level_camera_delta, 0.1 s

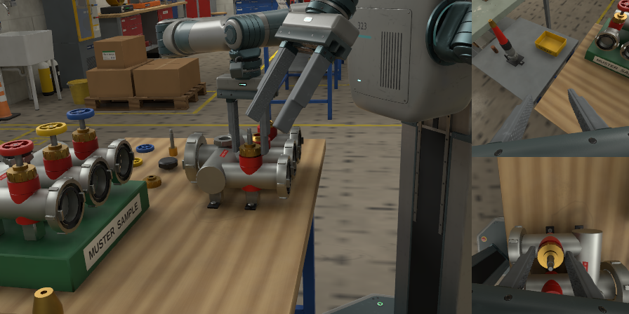R 10 373 1123, 0 100 1, -92 -1 39, 59. L 36 202 743, -54 79 -29, -47 0 88, 70. Base. Camera 513, -2 33 94, 100 6 0

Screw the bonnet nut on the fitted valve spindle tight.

R500500500500428499500 L500500500 B500500500
